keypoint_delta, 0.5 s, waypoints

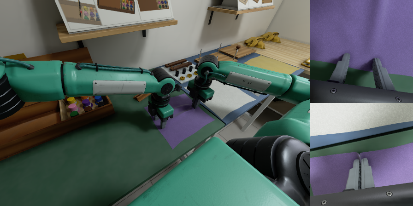R 197 437 434, -1 100 1, 49 1 -87, 2. L 21 437 333, 1 100 0, 49 0 -87, 42. Base. Head -35 44. Camera 450, 0 70 72, 100 0 0

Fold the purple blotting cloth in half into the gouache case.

R500501500500501500500501500 L499502501500499503505501494 B500500500
